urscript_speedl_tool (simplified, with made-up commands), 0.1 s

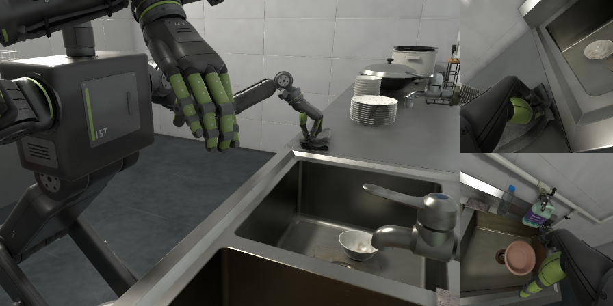R -37 139 460, 0 100 0, 61 0 -79, 96, tips 15 -12 123, 21 106 124, 4 106 125, -13 107 122, -28 104 102. L 281 413 1237, 2 100 -1, -95 2 31, 0, tips 17 -39 125, 22 -53 126, 3 -46 124, -13 -47 122, -28 -49 110. Camera 1248, 0 35 94, 100 1 0

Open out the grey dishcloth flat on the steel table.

right: speedl(in_tool([0.000, 0.000, 0.000, 0.00, 0.00, 0.00]), a=5)
right: rq_move(0)
right: set_thumb([0.000, 0.000, 0.000])
right: set_index([0.000, 0.000, 0.000])
right: set_middle([0.000, 0.000, 0.000])
right: set_ring([0.000, 0.000, 0.000])
right: set_little([0.000, 0.000, 0.000])
left: speedl(in_tool([-0.028, 0.002, 0.047, 0.00, 0.00, 0.00]), a=5)
left: rq_move(255)
left: set_thumb([0.000, 0.000, 0.000])
left: set_index([0.000, 0.000, 0.000])
left: set_middle([0.000, 0.000, 0.000])
left: set_ring([0.000, 0.000, 0.000])
left: set_little([0.000, 0.000, 0.000])
